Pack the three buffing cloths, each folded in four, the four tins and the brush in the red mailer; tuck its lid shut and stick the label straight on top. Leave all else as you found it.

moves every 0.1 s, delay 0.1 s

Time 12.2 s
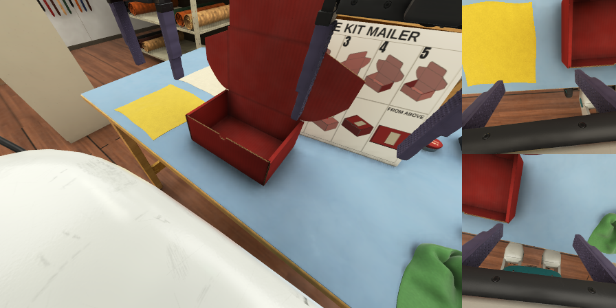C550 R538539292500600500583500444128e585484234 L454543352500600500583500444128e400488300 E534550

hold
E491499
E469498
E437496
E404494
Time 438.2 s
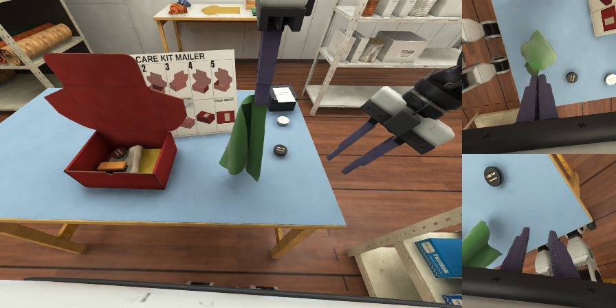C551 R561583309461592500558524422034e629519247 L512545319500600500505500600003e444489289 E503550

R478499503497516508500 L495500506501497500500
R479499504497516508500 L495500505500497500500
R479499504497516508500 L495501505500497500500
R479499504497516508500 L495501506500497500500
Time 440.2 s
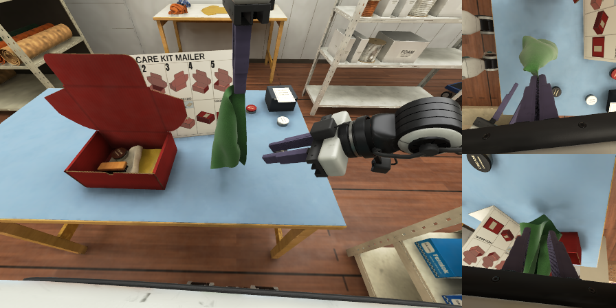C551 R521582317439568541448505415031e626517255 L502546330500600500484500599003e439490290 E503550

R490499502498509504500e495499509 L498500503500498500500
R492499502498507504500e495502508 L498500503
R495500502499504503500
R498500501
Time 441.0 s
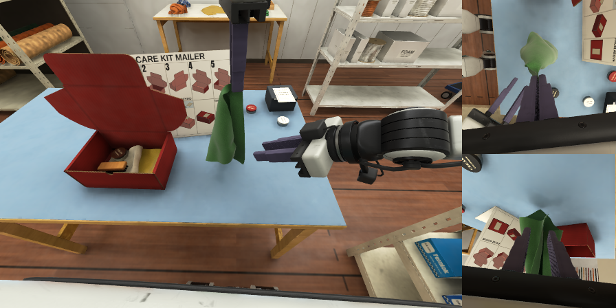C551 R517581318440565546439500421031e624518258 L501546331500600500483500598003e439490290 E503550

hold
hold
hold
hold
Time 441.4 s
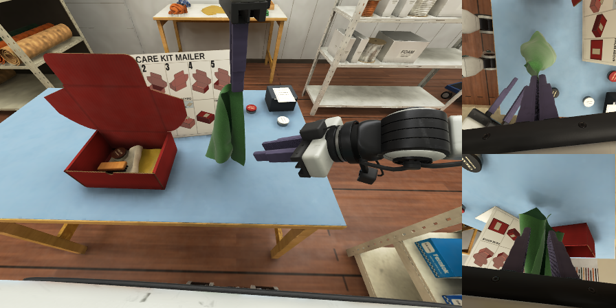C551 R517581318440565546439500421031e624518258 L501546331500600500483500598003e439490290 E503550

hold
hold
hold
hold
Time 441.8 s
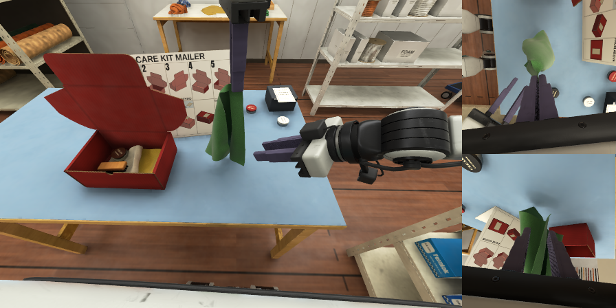C551 R517581318440565546439500421031e624518258 L501546331500600500483500598003e439490290 E503550

hold
hold
hold
hold
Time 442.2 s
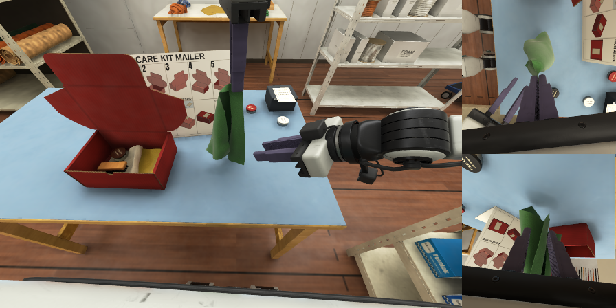C551 R517581318440565546439500421031e624518258 L501546331500600500483500598003e439490290 E503550

hold
hold
hold
hold
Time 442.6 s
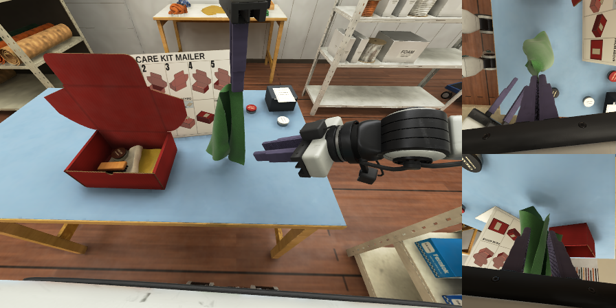C551 R517581318440565546439500421031e624518258 L501546331500600500483500598003e439490290 E503550

hold
hold
hold
hold
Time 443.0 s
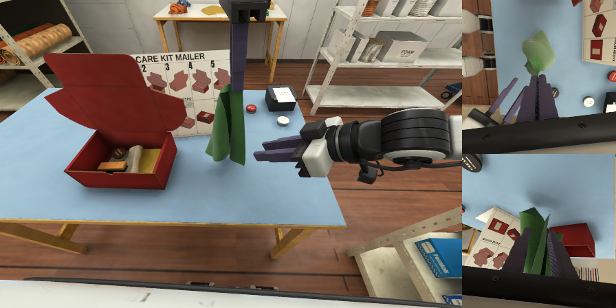C551 R517581318440565546439500421031e624518258 L501546331500600500483500598003e439490290 E503550

hold
hold
hold
hold
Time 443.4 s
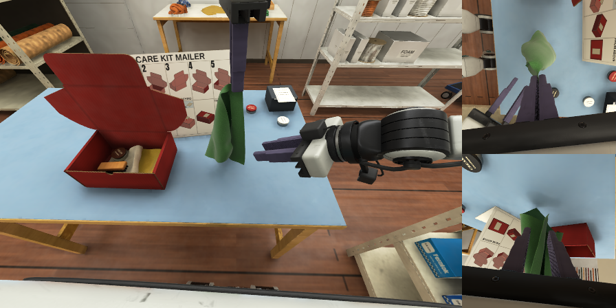C551 R517581318440565546439500421031e624518258 L501546331500600500483500598003e439490290 E503550

hold
hold
hold
hold
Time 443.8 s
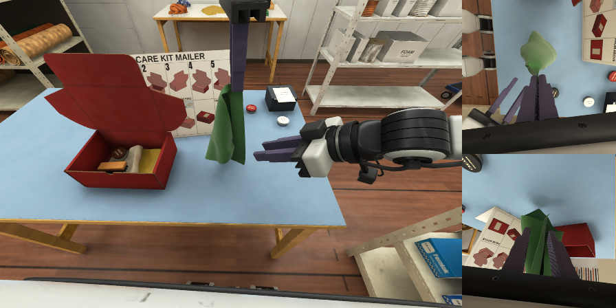C551 R517581318440565546439500421031e624518258 L501546331500600500483500598003e439490290 E503550

hold
hold
hold
hold
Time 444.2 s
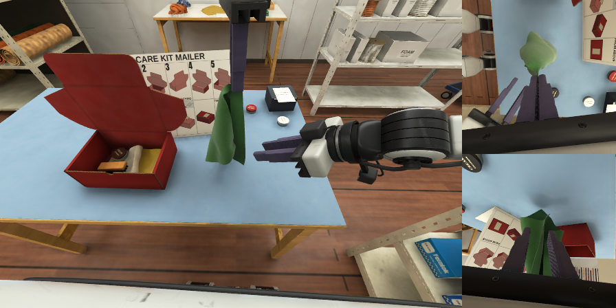C551 R517581318440565546439500421031e624518258 L501546331500600500483500598003e439490290 E503550

hold
hold
hold
hold
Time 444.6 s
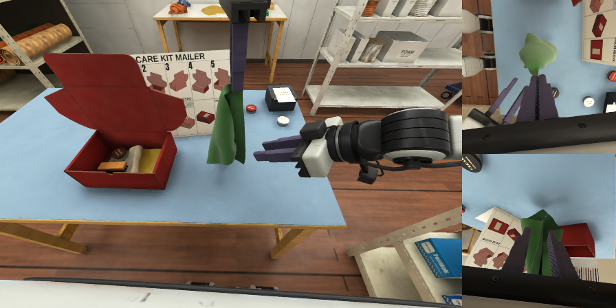C551 R517581318440565546439500421031e624518258 L501546331500600500483500598003e439490290 E503550

hold
hold
hold
R498502500
R495505501500501500500
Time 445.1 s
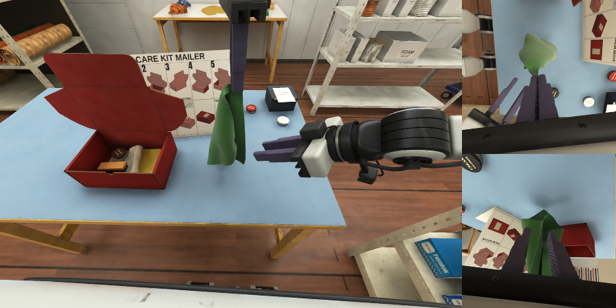C551 R517582318440565546439500421031e624518258 L501546331500600500483500598003e439490290 E503550

R491508503
R488511504500501500500
R487512505500501500500
R488512505500501500497
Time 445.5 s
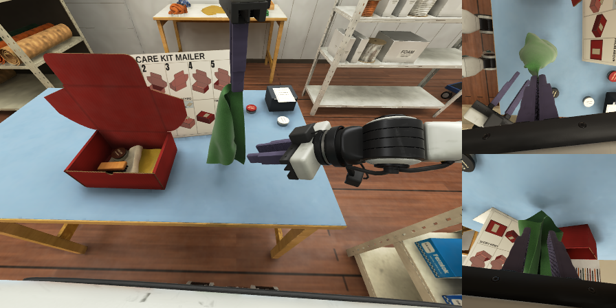C551 R512586319441566547438500422031e620521265 L501546331500600500483500598003e439490290 E503550

R489511506
R489511507
R489511508e489505514
R490511508
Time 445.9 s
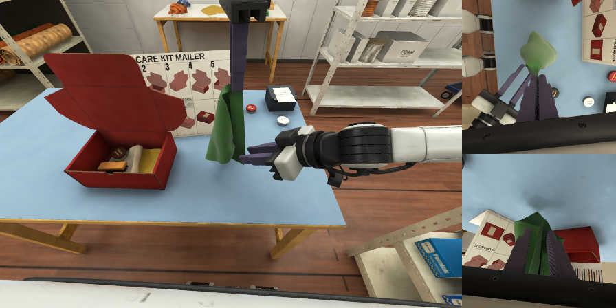C551 R507591322441566547437500422028e616524271 L501546331500600500483500598003e439490290 E503550

R492509507
R495506505
R497503502
hold
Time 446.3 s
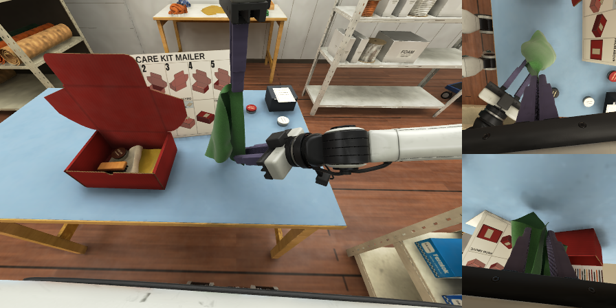C551 R504594325441566547437500422028e613526274 L501546331500600500483500598003e439490290 E503550

hold
R501500500500500500485
hold
hold
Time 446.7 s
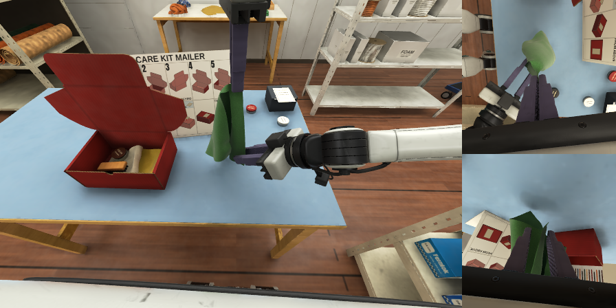C551 R504594325441566547437500422028e613526274 L501546331500600500483500598003e439490290 E503550

hold
hold
hold
R500500500500500500486
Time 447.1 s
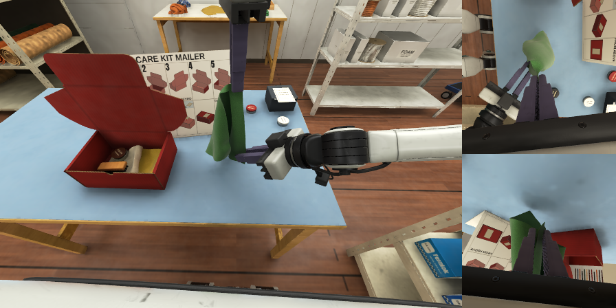C551 R504594325441566547437500422013e613526274 L501546331500600500483500598003e439490290 E503550

hold
hold
hold
hold
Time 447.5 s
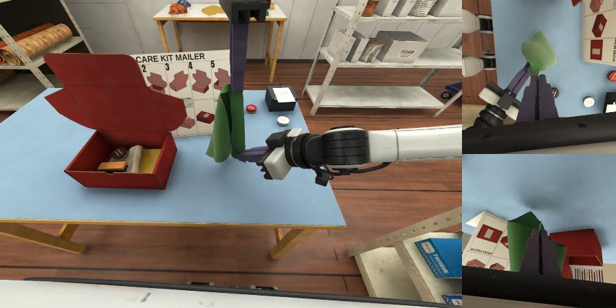C551 R504594325441566547437500422002e613526274 L501546331500600500483500598003e439490290 E503550

hold
hold
hold
hold
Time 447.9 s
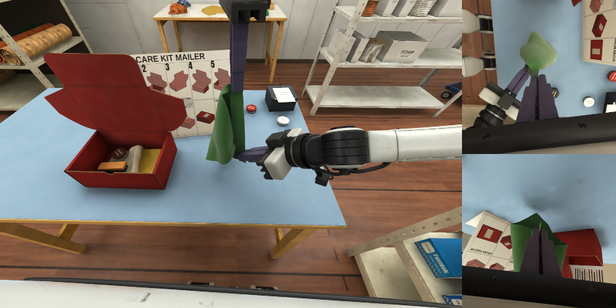C551 R504594325441566547437500422002e613526274 L501546331500600500483500598003e439490290 E503550

hold
hold
hold
hold
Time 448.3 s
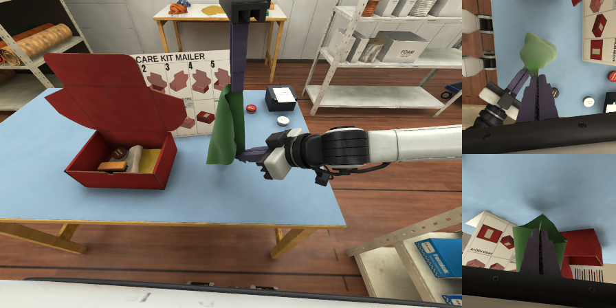C551 R504594325441566547437500422002e613526274 L501546331500600500483500598003e439490290 E503550

hold
hold
hold
hold
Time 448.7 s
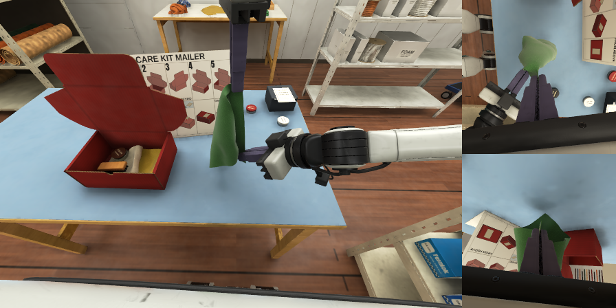C551 R504594325441566547437500422002e613526274 L501546331500600500483500598003e439490290 E503550

hold
hold
hold
hold
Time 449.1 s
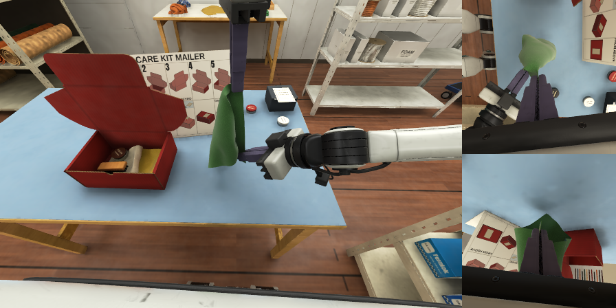C551 R504594325441566547437500422002e613526274 L501546331500600500483500598003e439490290 E503550

hold
hold
hold
hold
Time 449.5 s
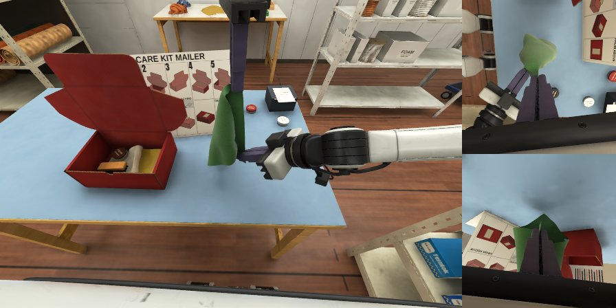C551 R504594325441566547437500422002e613526274 L501546331500600500483500598003e439490290 E503550

hold
hold
hold
hold
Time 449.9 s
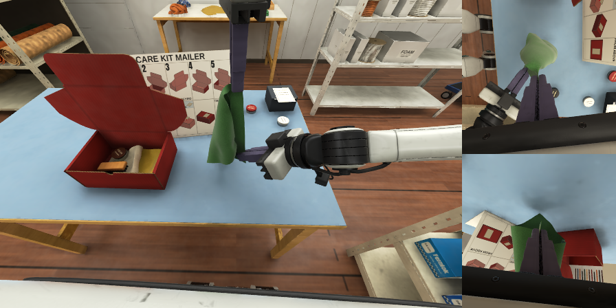C551 R504594325441566547437500422002e613526274 L501546331500600500483500598003e439490290 E503550

hold
hold
hold
hold
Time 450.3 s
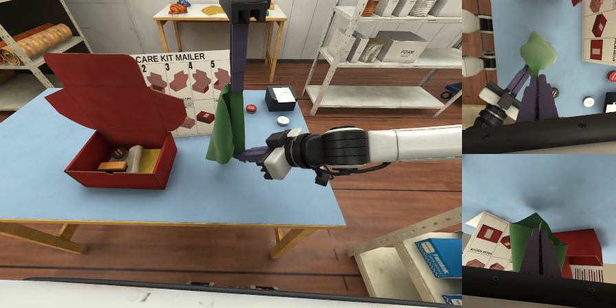C551 R504594325441566547437500422002e613526274 L501546331500600500483500598003e439490290 E503550

hold
hold
hold
hold
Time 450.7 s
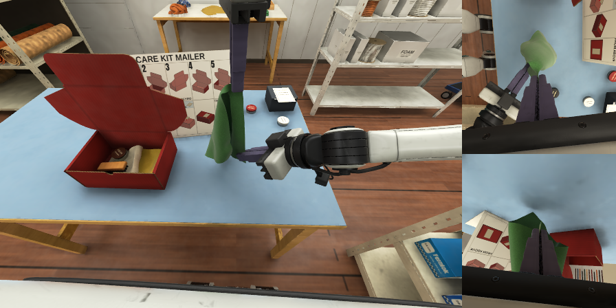C551 R504594325441566547437500422002e613526274 L501546331500600500483500598003e439490290 E503550

hold
hold
hold
hold
R501499500 L498501499500501500500
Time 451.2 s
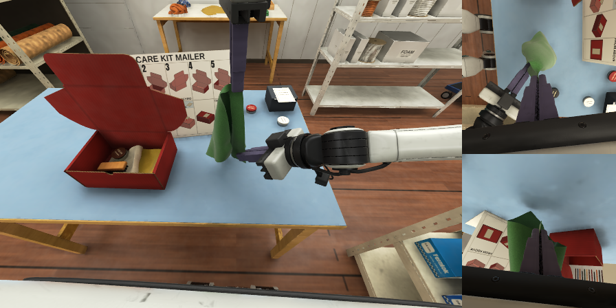C551 R504594325441566547437500422002e613526274 L501546331500600500483500598003e439490290 E503550

R503498499500499499500 L497501498500504500500
R505497497499498498500 L495502496500507500500
R507495496498497498500 L493503494500510499500
R509493495498496498500 L491504493500513499500
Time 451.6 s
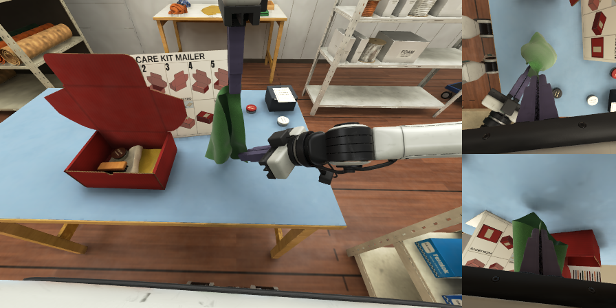C551 R507593324441567545439500420002e614523273 L499547330501600500493500600003e435490290 E503550

R510493494498496497500 L489504492500515499500
R512493493497496496500 L489504490500516499500
R512492492497495496500 L488504489500518499500
R512491492497495496500e505487488 L489505489500518499500e482502498
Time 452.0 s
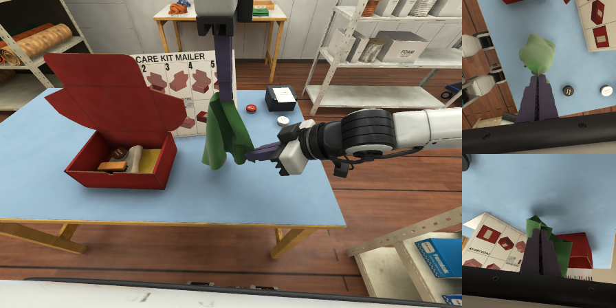C551 R512589321442572539445500417002e616514268 L494549325502600500518499598003e427492290 E503550

R512491492497495496500e506492489 L489505490500518500500e484502498
R511491492497494496500 L491505490500517500500e485504499
R510491492498494496500 L492505489500516499500e486504499
R509491492498495495500 L493504489500516499500
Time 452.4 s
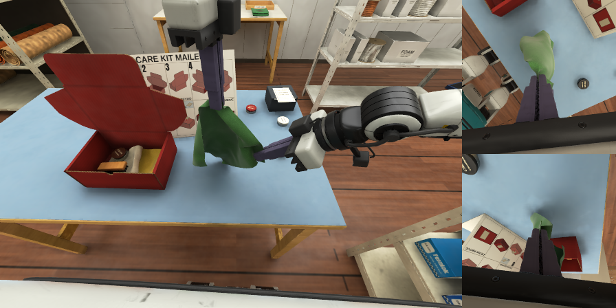C551 R517585317443576531452500413002e619511263 L490551321504600500542498591003e420493289 E503550

R509490492497495495500 L494503489500515500500
R509490491497494495500 L494504489500515500500
R510490491498494495500 L494505489500515500500
R510489490498494495500 L494504488500515500500
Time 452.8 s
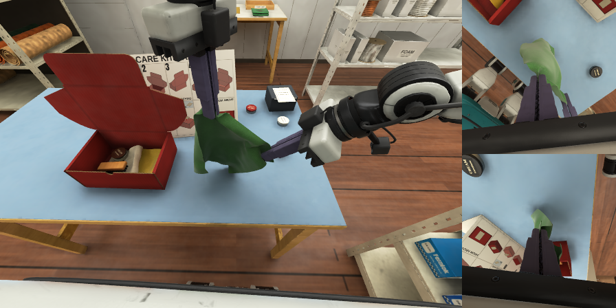C551 R521581313447581524459500409002e620509260 L487553316504600500562497578003e415495289 E503550

R510488489497494494500 L494504488500515500500
R509488489497493493500 L495505488501516500500
R509489489497493493500 L495505487501516500500
R508489489497494493500 L496504487500515500500
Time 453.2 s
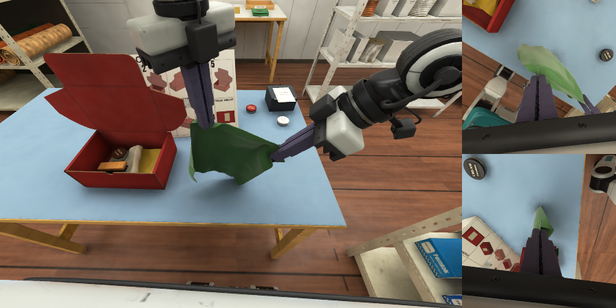C551 R525575309453587516468500405002e620507259 L485555310505600500579496561003e411497289 E503550

R507488489498494493500 L497503487500514500500e492501497
R506489489498493493500 L497503487500515500500
R505489489498493493500 L497503487501515500500
R504488488498493491500 L498504487501515501500
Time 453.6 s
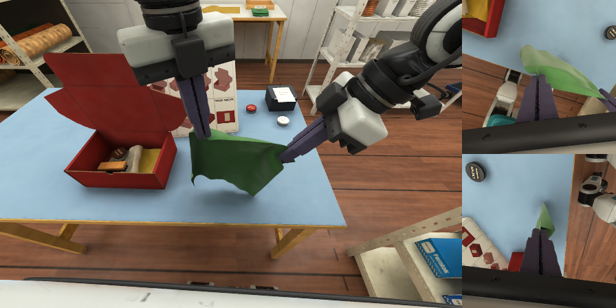C551 R527570304461592509477500403002e618503259 L484556305506600500591495542003e408498288 E503550

R503487486498492490500 L499504485500516501500
R504487485498492489500e486480504 L499504484500518501500
R504486485498492489500 L499504484500518501500
R503487486499492489500 L500503485500517501500
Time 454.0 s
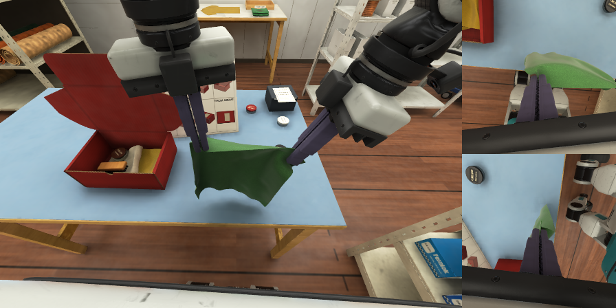C551 R529564297476597503489501401002e612495261 L484558298505600500598495517003e407500288 E503550

R503489487499492490500 L499503486500515501500
R503492490499494492500 L499502490500511501500
R502494494499497495500 L499502493500507501500
R502497498 L499502496500504501500
